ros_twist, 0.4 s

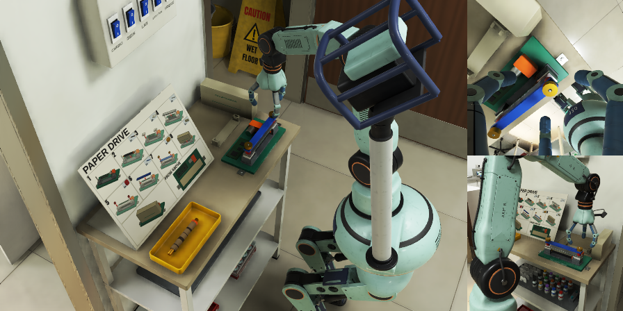R 341 -169 126, 0 0 -100, -99 -11 0, 87, tips 0 -51 146, 46 26 146, -44 26 146. Base. Camera -7 1120 1272, 24 -65 -72, -94 -34 0

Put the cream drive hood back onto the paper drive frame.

twist: {linear: {x: 0.075, y: -0.024, z: 0.031}, angular: {x: 0.00, y: 0.00, z: 1.89}}
gripper: {position: 0.090}
thumb: {thumb_x: 0.000, thumb_y: 0.000, thumb_z: 0.000}
index: {index_x: -0.002, index_y: 0.000, index_z: 0.000}
middle: {middle_x: 0.000, middle_y: 0.000, middle_z: 0.000}
cmd_vel: {linear: {x: 0.000, y: 0.000}, angular: {z: 0.000}}
